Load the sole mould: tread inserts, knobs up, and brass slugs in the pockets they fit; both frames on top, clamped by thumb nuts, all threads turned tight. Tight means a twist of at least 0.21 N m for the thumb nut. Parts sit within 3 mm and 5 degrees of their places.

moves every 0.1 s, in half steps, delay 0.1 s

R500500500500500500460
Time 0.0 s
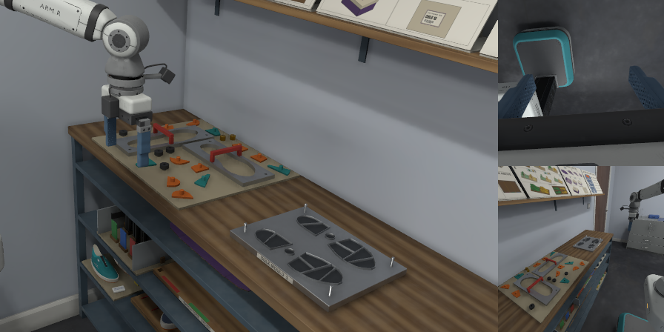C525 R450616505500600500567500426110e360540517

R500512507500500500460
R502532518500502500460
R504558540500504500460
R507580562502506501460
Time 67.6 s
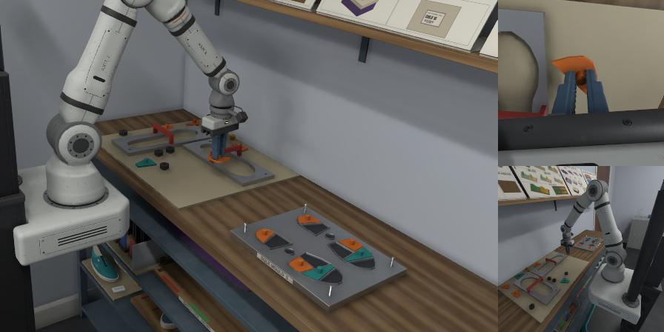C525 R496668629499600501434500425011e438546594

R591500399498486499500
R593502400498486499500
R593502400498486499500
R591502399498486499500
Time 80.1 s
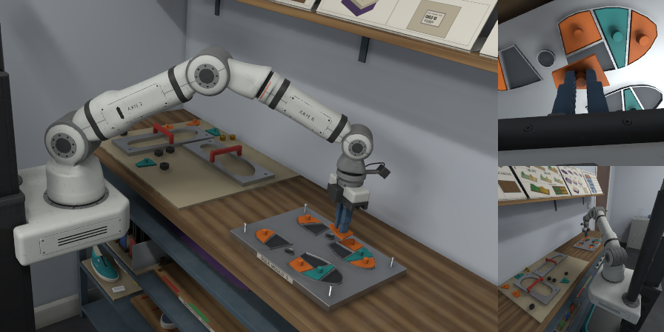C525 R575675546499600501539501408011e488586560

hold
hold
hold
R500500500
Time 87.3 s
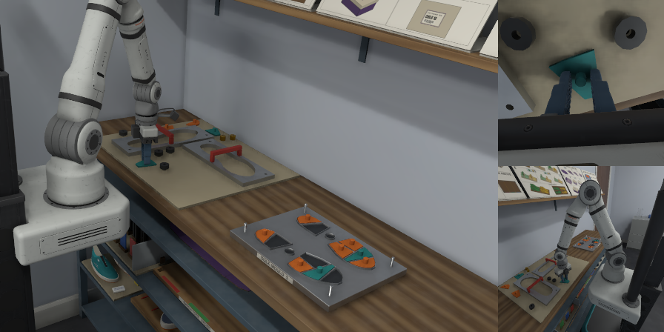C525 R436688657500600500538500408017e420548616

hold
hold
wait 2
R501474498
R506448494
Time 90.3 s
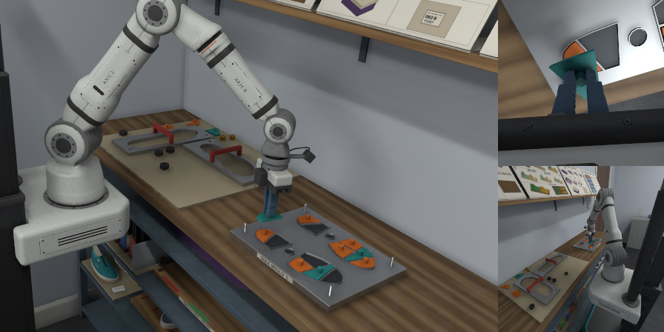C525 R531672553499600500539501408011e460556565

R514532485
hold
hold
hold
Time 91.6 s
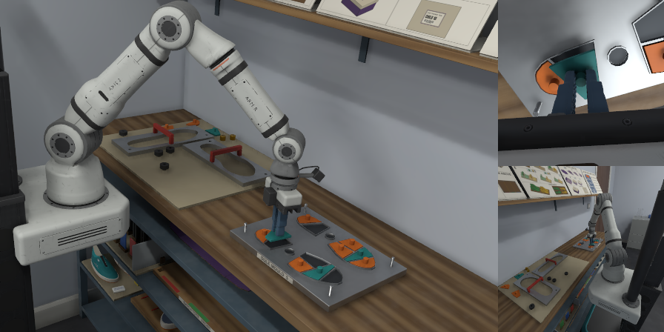C525 R536681549500600500539500408011e467562562

R498518499
R500516500
R500510500
hold
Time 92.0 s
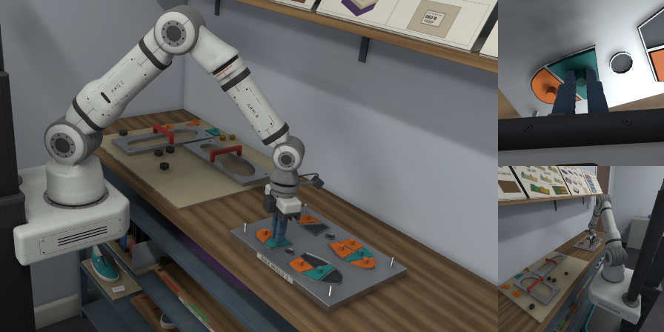C525 R536686549500600500539500408011e469563561

hold
R500504500500500500510
R500504500500500500509
hold
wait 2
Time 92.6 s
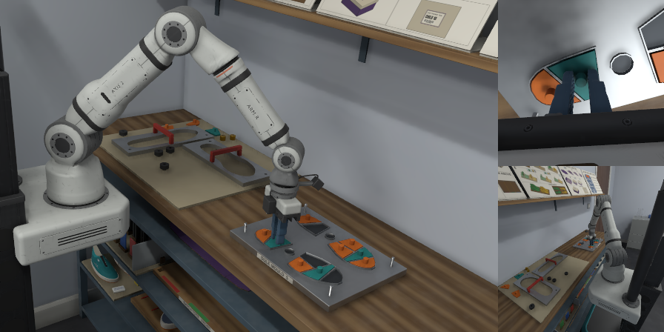C525 R536686549500600500539500408020e470564561

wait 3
R500476500
R499452506500500500508
R492428532
R483426565
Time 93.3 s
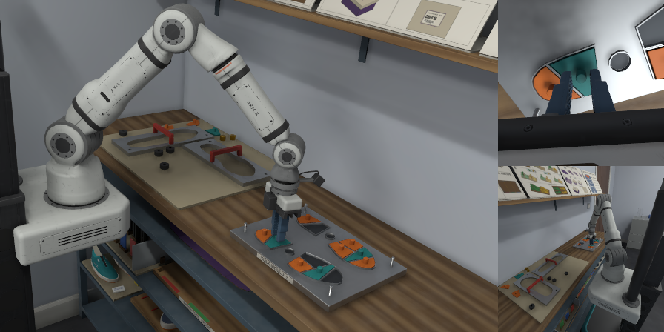C525 R536682549500600500539500408020e467562562

R476440598501500498500
R472462617
R468480626501500498500
R469490629502500497500
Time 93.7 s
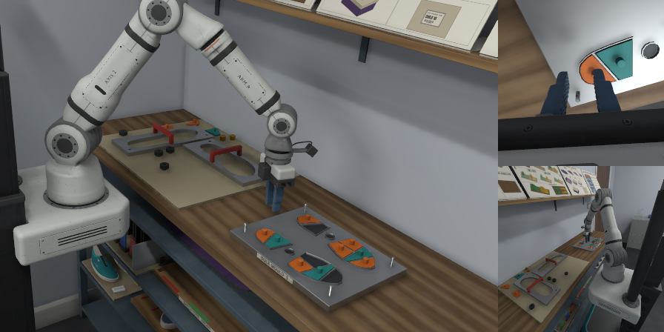C525 R531670566501600500539500408028e458554571

R468498631
R469500629502500497500
R469500629503500495500
R468500631503500495500
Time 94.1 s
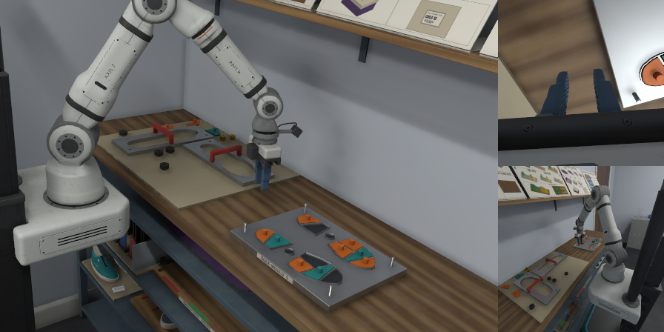C525 R525669592503600501539499408028e452550581

R468500631503500495500
R468502631503500495500
R469500629505500496500
R469500629505500496500
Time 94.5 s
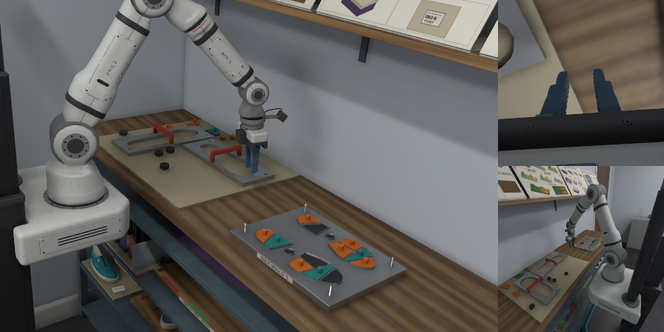C525 R518669618507600502539499408028e448549592

R471500630503500495500
R470502632503500495500
R470500632504500493500
R468500631
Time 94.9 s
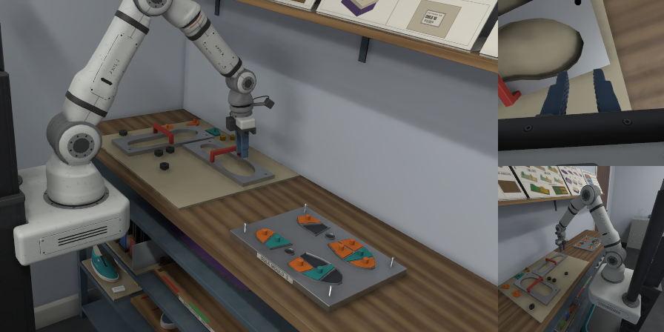C525 R511669645511599504538499408028e445551602

R470500632503500495500
R470500632503500495500
R469500629
R469500629
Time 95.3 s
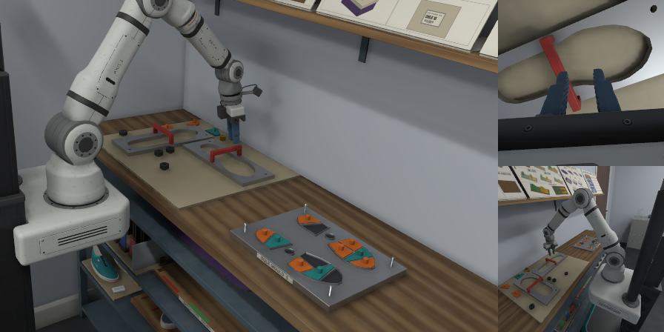C525 R504669671515599505538499408028e443555614

R471500630502500497500
R468500631
R466500630
R469502629
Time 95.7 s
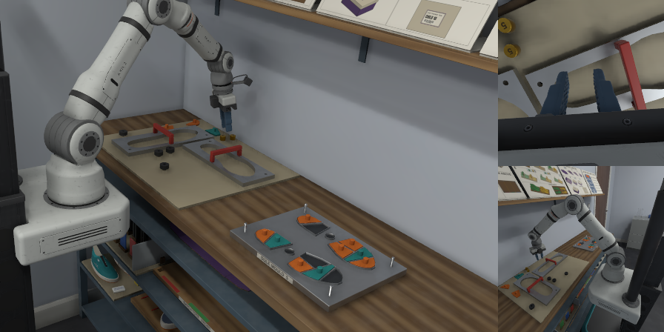C525 R497669697516598506538499408028e442562628

R471508630
R470516627
R471532619
R474546602
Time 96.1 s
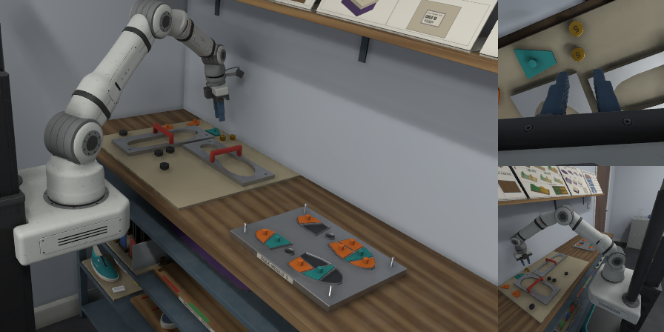C525 R490670723516598506538499407028e441575644

R483554569
R491550537
R497530512
R501510503
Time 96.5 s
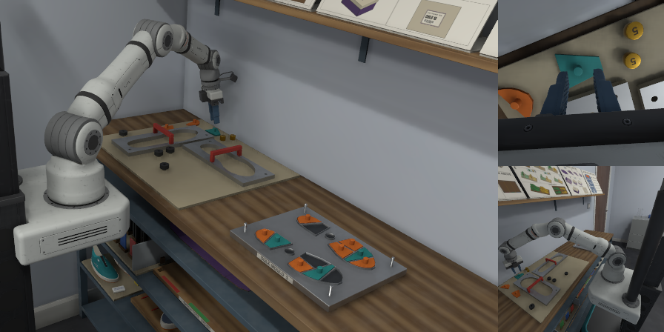C525 R486681739516598506538499407028e441591656

hold
hold
R501500498
R500502500
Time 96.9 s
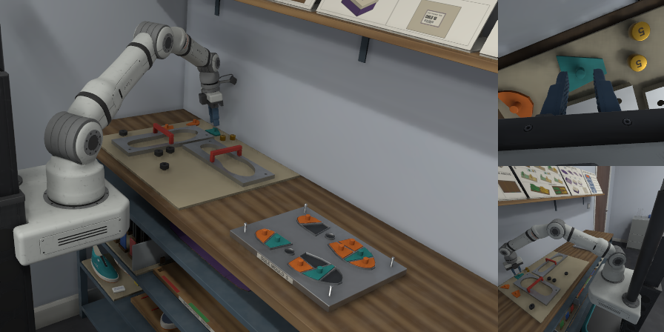C525 R486681739516598506538500408028e441591655

R500514500
R497528501
R497534501
R497528501
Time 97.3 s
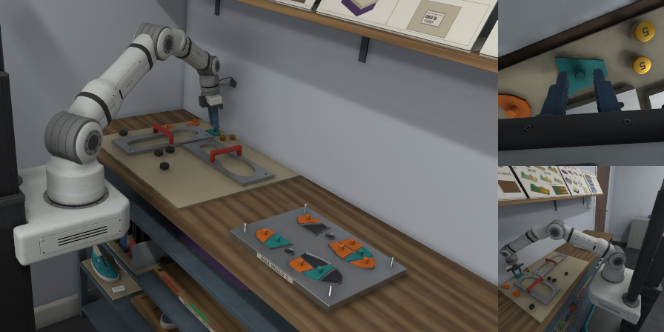C525 R486685739516598506538500408028e441592656

R500516500
hold
hold
R500500500502500501472
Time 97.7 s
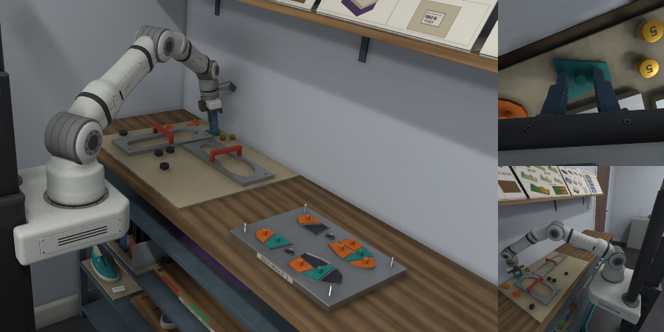C525 R485688739516598506538500408028e442594657

hold
R500498500500500500500
hold
hold
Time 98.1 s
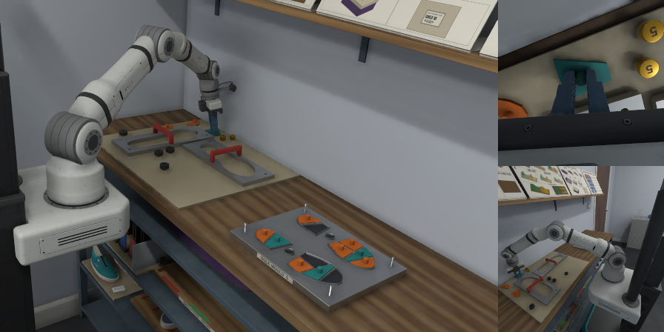C525 R486688739516598507538500408012e442594657

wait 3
R501476498
R503450492500498500500
R512422470500490500500
R524416442500482500500
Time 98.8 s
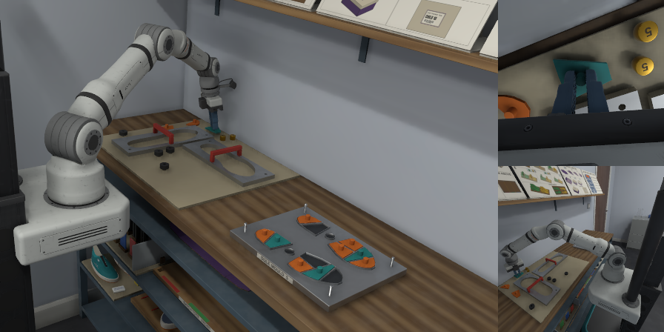C525 R486684739516598507539500408011e441591656

R538428413500474500500
R547452390499470502500
R552476379499466502500
R554488376500466500500
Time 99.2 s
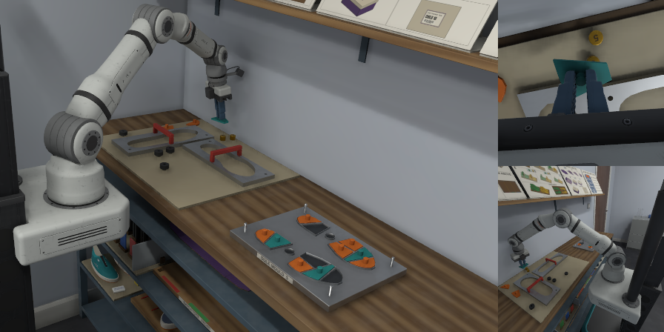C525 R493670723515598510553500415011e443575643

R552496375498466499500
R552498375498468499500
R554498376500466500500
R554498376500466500500
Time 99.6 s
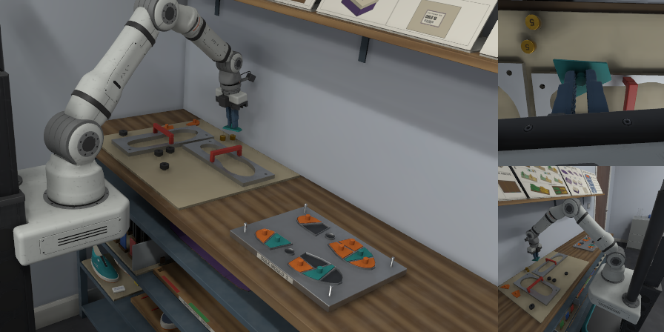C525 R504669698512598513572500430011e447564628

R554498376498466499500
R554500376498466499500
R552500375499466502500
R552500375500466500500
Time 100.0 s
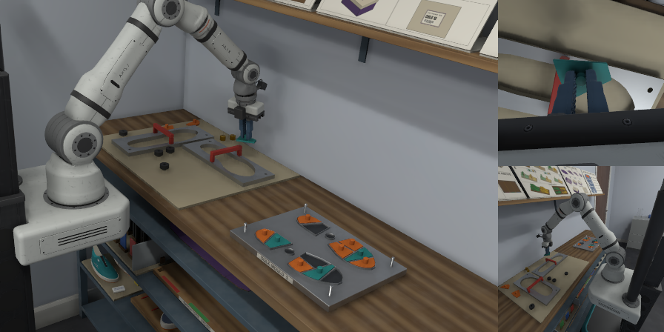C525 R516668673509598515586500449011e451559614

R554500376498466499500
R554500376498466499500
R554500376498466499500
R554500376500468500500
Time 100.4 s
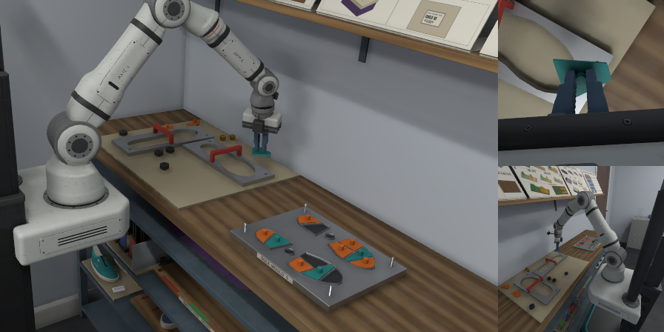C525 R527668648505598517596500471011e457557602

R554500376500466500500
R554500376500466500500
R554500376498466499500
R553498377498466499500
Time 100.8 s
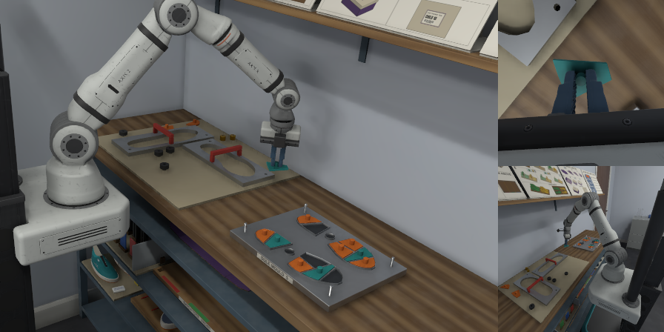C525 R539669623501598518600501494011e464559591

R554500376498466499500
R554502376500466500500
R554506376500468500500
R553510377498468499500
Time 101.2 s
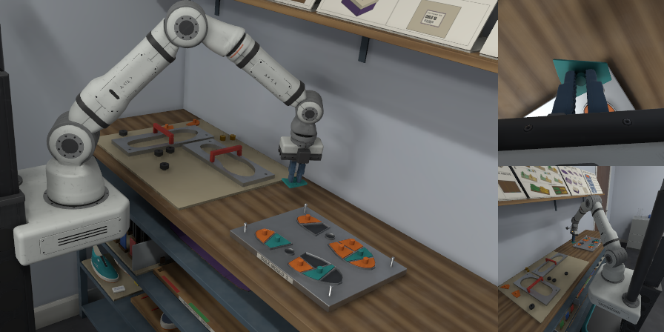C525 R551669595496598518598500521011e474566577

R551520383498470499500
R545532394498476499500
R532544426500486500500
R519544458
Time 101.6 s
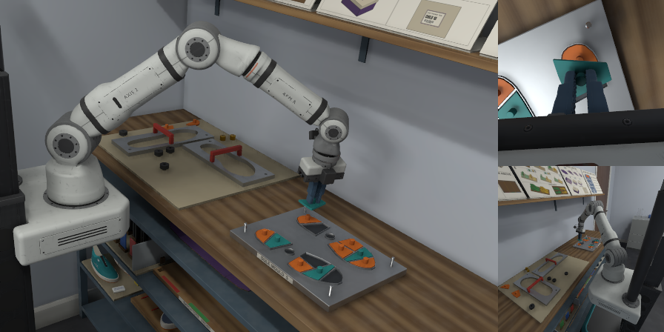C525 R561672575493598516593501538011e481574570

R508528484
hold
R500500500
hold
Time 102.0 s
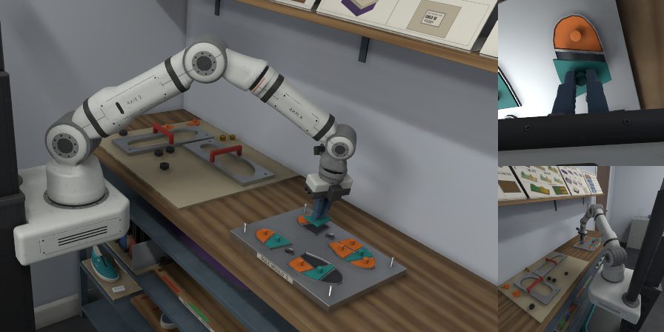C525 R563679569492598516592501540012e485579567

hold
R498514503
R496526507501498498500
R497530508
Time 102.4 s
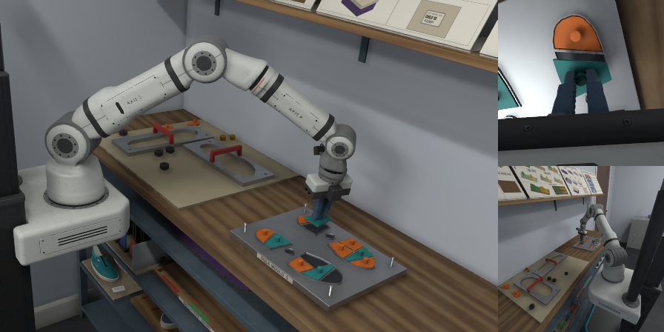C525 R563679569493598516592500540012e485580567

R500524504
R500518500
R500516500
hold
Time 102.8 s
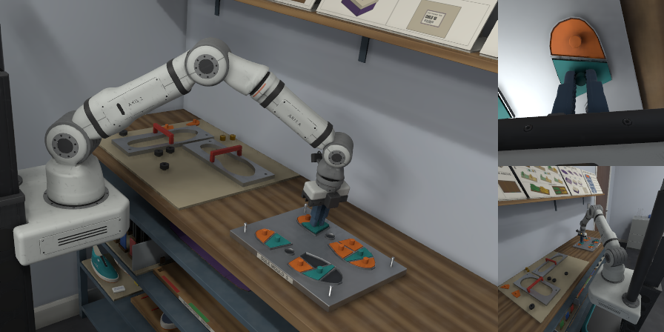C525 R563685570493598516591500541012e486581567

R500504500
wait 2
R500502500500500500510
R500502500500500500508
hold
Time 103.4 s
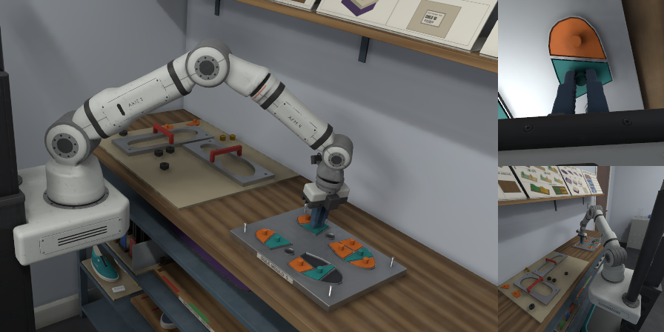C525 R563686570493598516591500541012e486582567

hold
hold
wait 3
R499478502
R494454506500500500508
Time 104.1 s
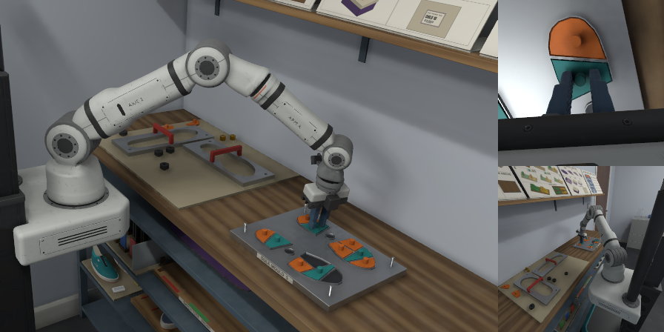C525 R563686570493598516591500541020e486582567

R480430528498502499500
R463428552500506500500
R445440581500508500500
R433460597497510501500
